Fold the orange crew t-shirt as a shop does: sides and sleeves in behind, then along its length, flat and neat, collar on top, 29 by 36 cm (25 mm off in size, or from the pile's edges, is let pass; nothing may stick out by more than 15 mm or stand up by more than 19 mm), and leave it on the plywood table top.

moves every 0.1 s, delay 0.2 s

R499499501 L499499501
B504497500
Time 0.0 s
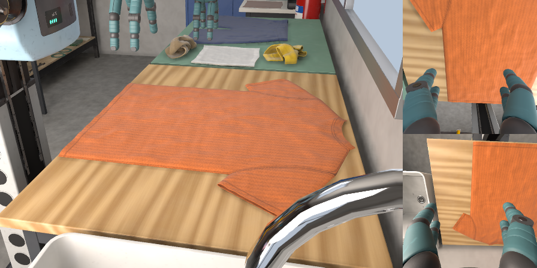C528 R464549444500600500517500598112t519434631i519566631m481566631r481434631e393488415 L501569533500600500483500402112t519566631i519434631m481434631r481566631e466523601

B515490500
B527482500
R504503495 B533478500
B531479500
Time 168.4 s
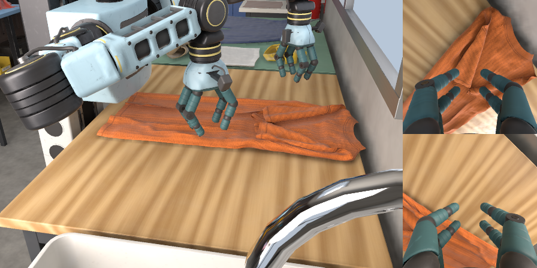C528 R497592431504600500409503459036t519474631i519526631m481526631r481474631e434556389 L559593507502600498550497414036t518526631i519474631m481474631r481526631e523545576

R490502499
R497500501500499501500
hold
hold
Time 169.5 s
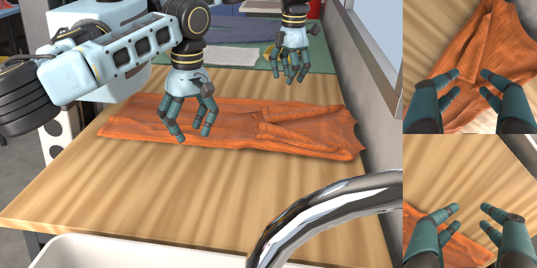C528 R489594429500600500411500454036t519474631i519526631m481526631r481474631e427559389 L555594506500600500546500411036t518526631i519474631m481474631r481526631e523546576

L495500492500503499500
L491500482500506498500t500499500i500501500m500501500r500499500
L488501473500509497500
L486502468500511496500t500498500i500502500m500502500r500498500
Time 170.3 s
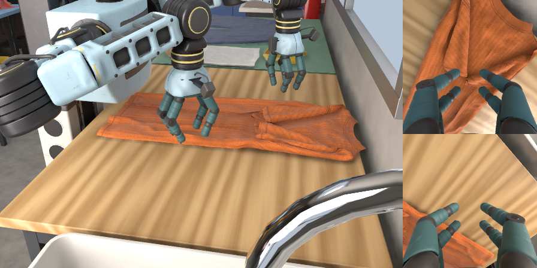C528 R489594429500600500411500454036t519474631i519526631m481526631r481474631e427559389 L549595492506600500529499404032t518524631i519475631m481475631r481524631e523545564

L486510464500516495500
L487512466500516494500t500499500i500502499m500502499r500498499
L488513470500516494500t500496499i500507498m500507498r500493498
L489514473500516494500t500499501i500501500m500501500r500499500
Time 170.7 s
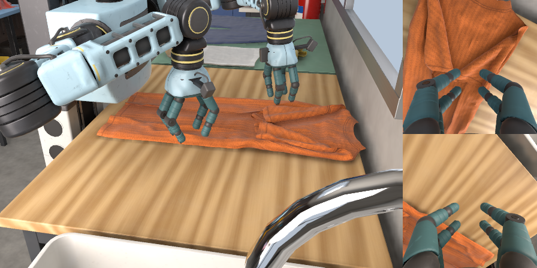C528 R489594429500600500411500454036t519474631i519526631m481526631r481474631e428558389 L545598479512599499511498401032t518524630i519476631m481476631r481524631e521546554

L490515477500516495500t500498500i500505499m500505499r500495499
L492516480500516495500t500502501i500498501m500498501r500502501
L493516484500516495500t500500501
L495516488500515495500t500499500i500500501m500499500r500501500
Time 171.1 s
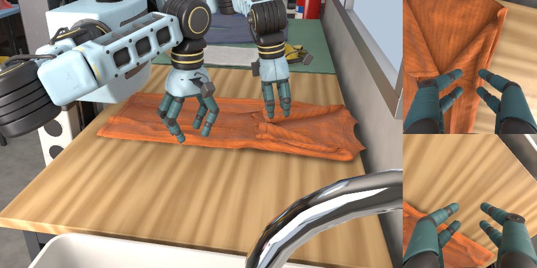C528 R489594429500600500411500454036t519474631i519526631m481526631r481474631e428558389 L542603470517599497493498400026t518522631i519480630m481480630r481520630e519548548

L496515492499514495500t500499500i500499500m500499500r500501500
L497514495499512496500t500498500i500501500m500501500r500499500
L498513498500511496500t500499500i500499500m500500501r500500501
L498511499500509497500i500500501
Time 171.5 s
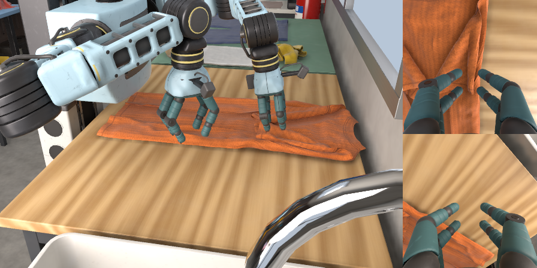C528 R489594429500600500411500454036t519474631i519526631m481526631r481474631e428558389 L540609466522597493474499403026t518521631i519479631m481479631r481521631e519551546

L499506500500506498500i500500501
Li500501500
L499500501i500500499
hold
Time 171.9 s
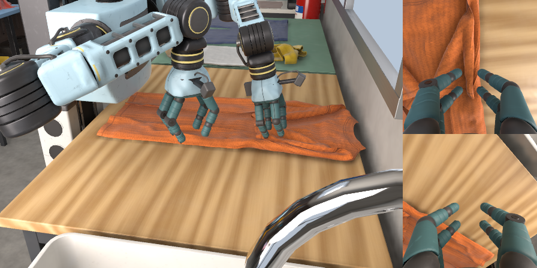C528 R489594429500600500411500454036t519474631i519526631m481526631r481474631e428558389 L540612465524597492466500406026t518521631i519479632m481479631r481521631e519552546

hold
L499503501
L498506502t500499500m500502499r500498499
L498508502i500501501m500501500r500499500
L499507502t500497500i500504501m500503500r500497500
L500505501t500496499i500506499m500507498r500493498
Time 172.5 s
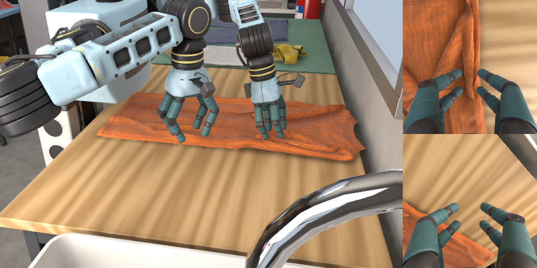C528 R489594429500600500411500454036t519474631i519526631m481526631r481474631e428558389 L539614465524597491466500406025t518520631i519479631m481479631r481521631e519553546

Lt500496500i500504500m500505500r500495500
L499502502t500495499i500508498m500508498r500492498
L499502503t500490496i500516494m500515494r500485494
L500502503t500499500i500502500m500501500r500499500
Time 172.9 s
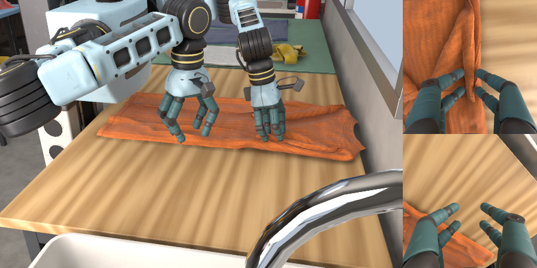C528 R489594429500600500411500454036t519474631i519526631m481526631r481474631e428558389 L540616465524597491466500406017t518516631i519483631m481484631r481515631e519553546

L500502503t500494498i500509496m500510496r500490496
Lt500501503i500498503m500499503r500501503
L499501503t500499501
Lt500499502i500498503m500495502r500505502
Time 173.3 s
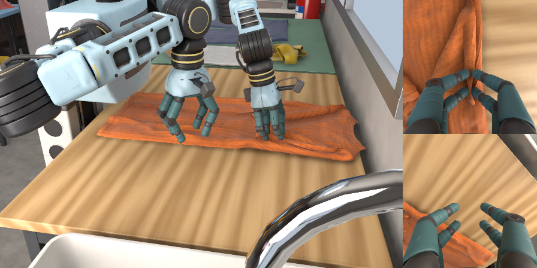C528 R489594429500600500411500454036t519474631i519526631m481526631r481474631e428558389 L540617466524597491466500406002t518511629i519492628m481491629r481508628e520554546

Lt500496501i500501502r500505501
Li500504500
Lt500495500
Lt500494500i500505500
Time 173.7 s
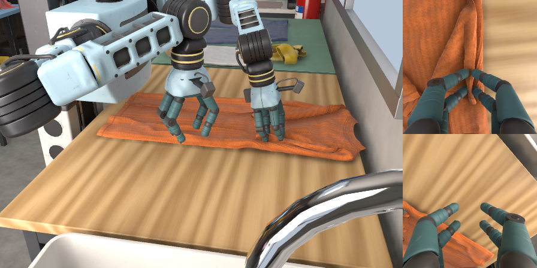C528 R489594429500600500411500454036t519474631i519526631m481526631r481474631e428558389 L540617466524597491466500406001t518508631i519492631m481487631r481512631e520554547

L499499501t500494499i500505500
L500495502t500494499i500506500
L501490503t500495498i500506497m500503499r500496499
L502486505t500485492i500522488m500519492r500481491
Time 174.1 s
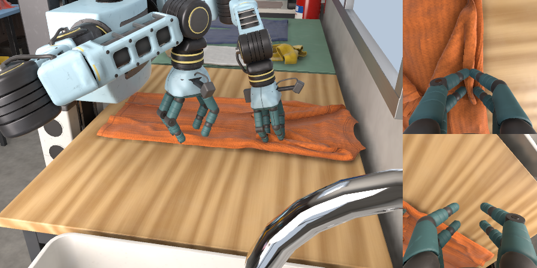C528 R489594429500600500411500454036t519474631i519526631m481526631r481474631e428558389 L540617466524597491466500406000t518505632i519493633m481486631r481514631e520554547

L502485507t500476485i500534476m500532482r500468481
L502489506t500472481i500540469m500534476r500466476
Lt500473481i500539469
hold
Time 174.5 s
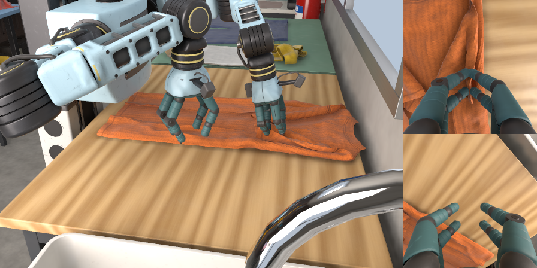C528 R489594429500600500411500454036t519474631i519526631m481526631r481474631e428558389 L541612467524597491466500406000t518503631i519494632m481492629r481508629e520552549

hold
L499499501t500474482
L499498501
L501495503500502500500
L502490505500504500500
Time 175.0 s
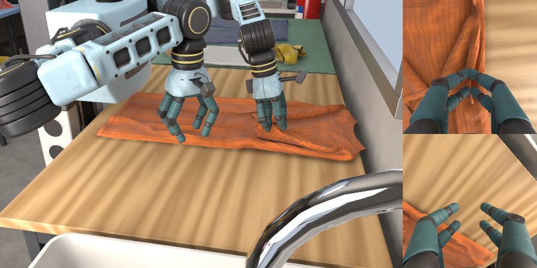C528 R489594429500600500411500454036t519474631i519526631m481526631r481474631e428558389 L541612468524597491466500406000t518503631i519494632m481492629r481508629e520551549

L504486507500506500500
L505484508500507500500
L506483509500508500500
L507483511500509500500
